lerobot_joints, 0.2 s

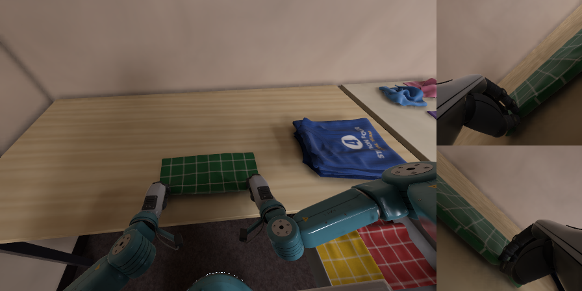R joints 64 41 -116 128 -26 -93 110, 415 -148 800, 47 0 -88, 88 0 47, 0, tips 15 44 122, 23 53 124, 4 54 124. L joints 2 32 -45 128 -38 -62 63, 418 145 801, 47 0 -89, -89 0 -47, 0, tips 17 -44 123, 24 -55 125, 4 -53 123. Torso joints 276. Base. Head -6 49. Camera 158 -8 1328, 66 -7 -75, -10 -99 0
{"right_j1.pos": 64.2, "right_j2.pos": 41.3, "right_j3.pos": -116.3, "right_j4.pos": 128.1, "right_j5.pos": -25.8, "right_j6.pos": -93.2, "right_j7.pos": 110.2, "right_grip.pos": 0, "right_thumb_x.pos": 14.5, "right_thumb_y.pos": 43.5, "right_thumb_z.pos": 122.1, "right_index_x.pos": 22.8, "right_index_y.pos": 53.5, "right_index_z.pos": 124.3, "right_middle_x.pos": 4.1, "right_middle_y.pos": 54.1, "right_middle_z.pos": 124.1, "left_j1.pos": 1.9, "left_j2.pos": 31.6, "left_j3.pos": -44.8, "left_j4.pos": 127.9, "left_j5.pos": -38.2, "left_j6.pos": -62.5, "left_j7.pos": 63.4, "left_grip.pos": 0, "left_thumb_x.pos": 17.3, "left_thumb_y.pos": -44.3, "left_thumb_z.pos": 122.6, "left_index_x.pos": 24.3, "left_index_y.pos": -55.2, "left_index_z.pos": 124.6, "left_middle_x.pos": 4.3, "left_middle_y.pos": -53.2, "left_middle_z.pos": 123.4, "t1.pos": 276.1, "forward.pos": 0.0, "left.pos": 0.0, "turn_left.pos": 0.0, "pan.pos": -5.7, "tilt.pos": 48.7}

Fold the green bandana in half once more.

{"right_j1.pos": 64.0, "right_j2.pos": 41.4, "right_j3.pos": -116.5, "right_j4.pos": 128.4, "right_j5.pos": -26.1, "right_j6.pos": -93.6, "right_j7.pos": 110.1, "right_grip.pos": 0, "right_thumb_x.pos": 18.3, "right_thumb_y.pos": 63.6, "right_thumb_z.pos": 112.5, "right_index_x.pos": 20.0, "right_index_y.pos": 39.1, "right_index_z.pos": 117.7, "right_middle_x.pos": 4.8, "right_middle_y.pos": 48.3, "right_middle_z.pos": 121.1, "left_j1.pos": 1.6, "left_j2.pos": 31.7, "left_j3.pos": -44.9, "left_j4.pos": 128.1, "left_j5.pos": -38.4, "left_j6.pos": -62.6, "left_j7.pos": 63.4, "left_grip.pos": 0, "left_thumb_x.pos": 18.1, "left_thumb_y.pos": -65.3, "left_thumb_z.pos": 112.4, "left_index_x.pos": 20.4, "left_index_y.pos": -40.2, "left_index_z.pos": 118.0, "left_middle_x.pos": 4.7, "left_middle_y.pos": -49.6, "left_middle_z.pos": 121.2, "t1.pos": 276.1, "forward.pos": 0.1, "left.pos": 0.0, "turn_left.pos": 0.0, "pan.pos": -5.8, "tilt.pos": 48.7}
